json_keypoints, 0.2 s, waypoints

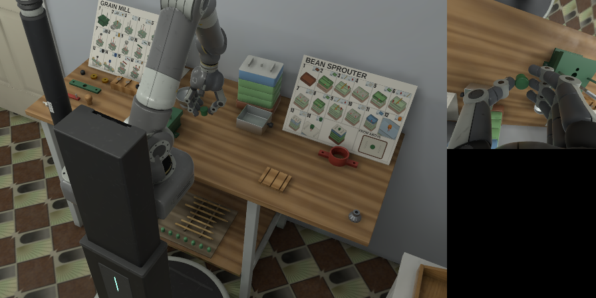R 468 62 176, -2 9 -100, -24 97 9, 27, tips 0 -25 176, 30 22 178, 0 24 179, -30 23 178. Base. Camera -669 -621 1282, 63 33 -70, 48 -87 2
{"arm": {"points": [471.1, 51.1, 295.4, 474.1, 39.4, 173.7, 462.8, 84.5, 178.1], "thumb": [0.0, -25.5, 176.1], "index": [30.3, 21.8, 178.3], "middle": [0.0, 24.4, 178.7], "ring": [-30.3, 23.0, 178.0]}, "base": [0.0, 0.0, 0.000]}

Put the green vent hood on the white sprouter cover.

{"arm": {"points": [555.0, 9.1, 329.6, 551.8, -1.3, 208.2, 563.8, 39.5, 211.9], "thumb": [0.0, -23.1, 175.7], "index": [30.3, 20.3, 177.3], "middle": [0.0, 21.6, 177.8], "ring": [-30.3, 22.5, 177.6]}}
